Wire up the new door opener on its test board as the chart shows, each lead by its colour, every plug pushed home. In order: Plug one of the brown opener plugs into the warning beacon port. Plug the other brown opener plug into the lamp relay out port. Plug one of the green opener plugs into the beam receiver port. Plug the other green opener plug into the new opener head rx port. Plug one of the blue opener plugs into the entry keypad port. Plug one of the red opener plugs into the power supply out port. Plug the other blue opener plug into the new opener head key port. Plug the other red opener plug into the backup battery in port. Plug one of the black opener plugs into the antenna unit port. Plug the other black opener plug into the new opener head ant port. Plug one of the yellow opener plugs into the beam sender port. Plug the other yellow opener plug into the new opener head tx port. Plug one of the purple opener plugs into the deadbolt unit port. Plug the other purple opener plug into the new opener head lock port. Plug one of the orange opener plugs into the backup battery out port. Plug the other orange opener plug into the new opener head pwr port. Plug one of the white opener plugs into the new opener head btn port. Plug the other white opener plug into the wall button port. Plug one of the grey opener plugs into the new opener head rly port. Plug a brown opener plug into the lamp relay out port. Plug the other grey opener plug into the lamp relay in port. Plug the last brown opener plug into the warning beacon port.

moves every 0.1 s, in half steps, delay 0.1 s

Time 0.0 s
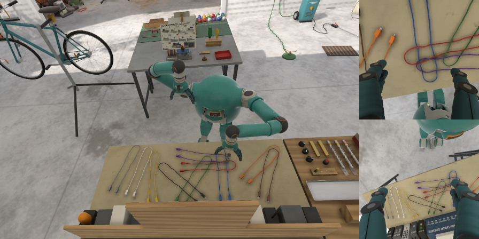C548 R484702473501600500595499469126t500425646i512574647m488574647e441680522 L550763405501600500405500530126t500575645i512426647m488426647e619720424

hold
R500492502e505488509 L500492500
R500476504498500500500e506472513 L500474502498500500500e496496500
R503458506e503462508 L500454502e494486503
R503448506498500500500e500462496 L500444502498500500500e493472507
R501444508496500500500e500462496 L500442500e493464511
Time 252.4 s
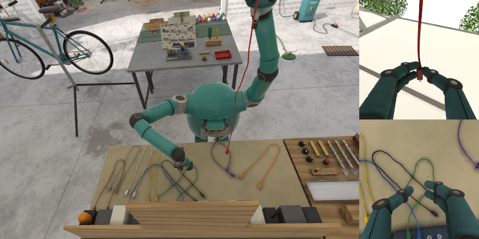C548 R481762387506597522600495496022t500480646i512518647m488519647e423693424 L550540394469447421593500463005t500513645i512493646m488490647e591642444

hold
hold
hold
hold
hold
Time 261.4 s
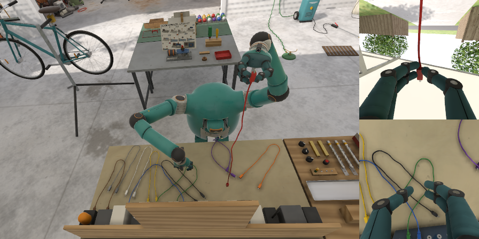C548 R481762387506597522600495496022t500480646i512518647m488519647e423693424 L544589362464496407593500464005t500513645i512493646m488490647e600656423

hold
hold
hold
hold
hold
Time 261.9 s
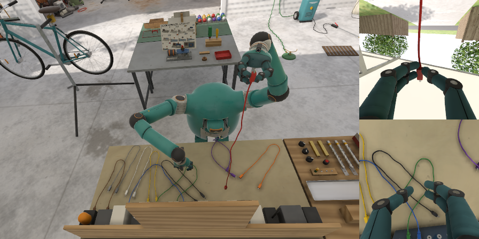C548 R481762387506597522600495496022t500480646i512518647m488519647e423693424 L544589362464496407593500464005t500513645i512493646m488490647e600656423

hold
hold
hold
hold
hold
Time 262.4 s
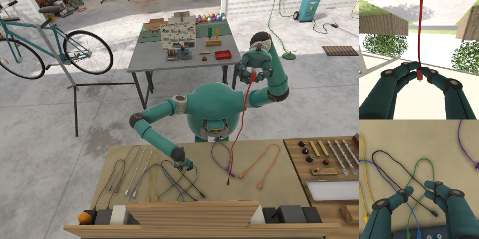C548 R481762387506597522600495496022t500480646i512518647m488519647e423693424 L544589362464496407593500464005t500513645i512493646m488490647e600656423

hold
hold
hold
hold
hold
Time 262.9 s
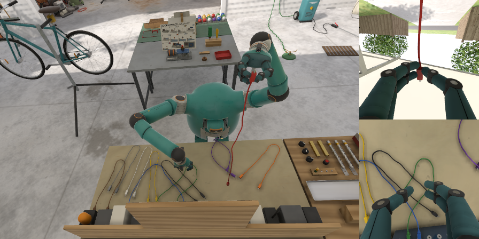C548 R481762387506597522600495496022t500480646i512518647m488519647e423693424 L544589362464496407593500464005t500513645i512493646m488490647e600656423

hold
hold
hold
hold
hold
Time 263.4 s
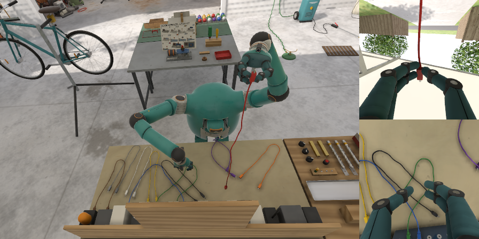C548 R481762387506597522600495496022t500480646i512518647m488519647e423693424 L544589362464496407593500464005t500513645i512493646m488490647e600656423

hold
hold
hold
hold
hold
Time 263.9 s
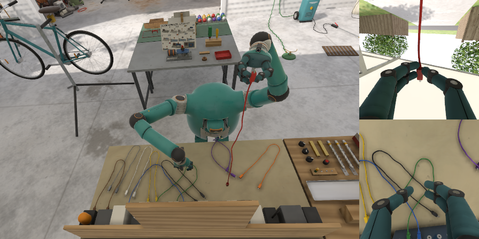C548 R481762387506597522600495496022t500480646i512518647m488519647e423693424 L544589362464496407593500464005t500513645i512493646m488490647e600656423

hold
hold
hold
hold
hold
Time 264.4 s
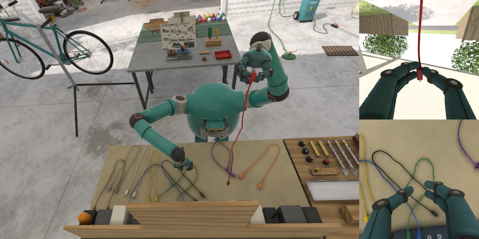C548 R481762387506597522600495496022t500480646i512518647m488519647e423693424 L544589362464496407593500464005t500513645i512493646m488490647e600656423

hold
hold
hold
hold
hold
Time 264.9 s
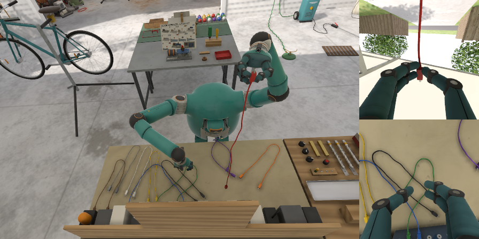C548 R481762387506597522600495496022t500480646i512518647m488519647e423693424 L544589362464496407593500464005t500513645i512493646m488490647e600656423

hold
hold
hold
hold
hold
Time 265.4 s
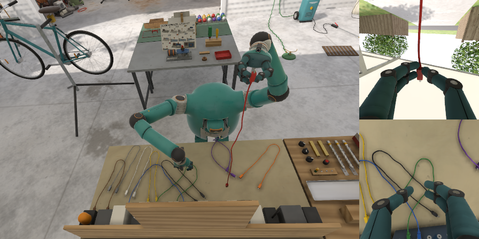C548 R481762387506597522600495496022t500480646i512518647m488519647e423693424 L544589362464496407593500464005t500513645i512493646m488490647e600656423

hold
hold
hold
hold
hold
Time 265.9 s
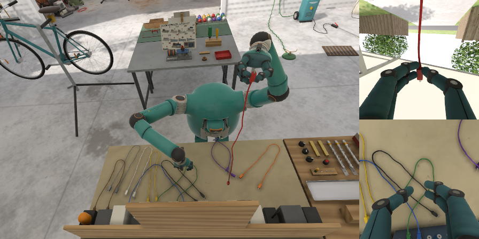C548 R481762387506597522600495496022t500480646i512518647m488519647e423693424 L544589362464496407593500464005t500513645i512493646m488490647e600656423

hold
hold
hold
hold
hold
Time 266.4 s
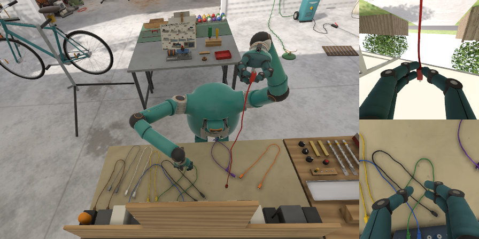C548 R481762387506597522600495496022t500480646i512518647m488519647e423693424 L544589362464496407593500464005t500513645i512493646m488490647e600656423

hold
hold
hold
hold
hold
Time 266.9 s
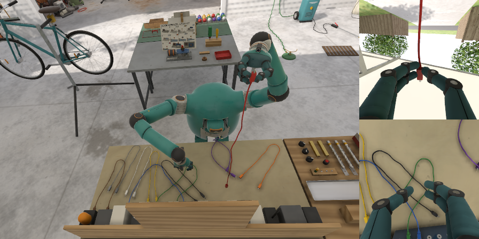C548 R481762387506597522600495496022t500480646i512518647m488519647e423693424 L544589362464496407593500464005t500513645i512493646m488490647e600656423

hold
hold
hold
hold
hold
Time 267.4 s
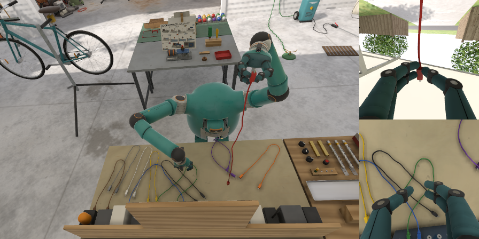C548 R481762387506597522600495496022t500480646i512518647m488519647e423693424 L544589362464496407593500464005t500513645i512493646m488490647e600656423

hold
hold
hold
hold
hold
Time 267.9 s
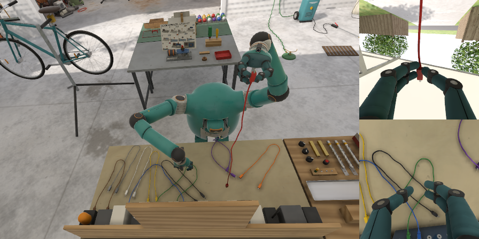C548 R481762387506597522600495496022t500480646i512518647m488519647e423693424 L544589362464496407593500464005t500513645i512493646m488490647e600656423

hold
hold
hold
hold
hold
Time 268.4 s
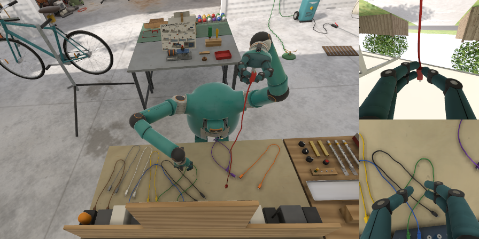C548 R481762387506597522600495496022t500480646i512518647m488519647e423693424 L544589362464496407593500464005t500513645i512493646m488490647e600656423

hold
hold
hold
hold
hold
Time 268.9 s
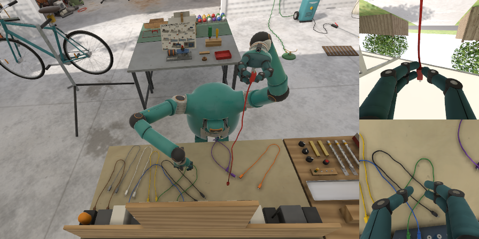C548 R481762387506597522600495496022t500480646i512518647m488519647e423693424 L544589362464496407593500464005t500513645i512493646m488490647e600656423

hold
hold
hold
hold
hold
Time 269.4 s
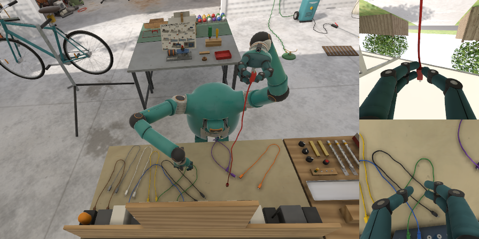C548 R481762387506597522600495496022t500480646i512518647m488519647e423693424 L544589362464496407593500464005t500513645i512493646m488490647e600656423

hold
hold
hold
hold
hold
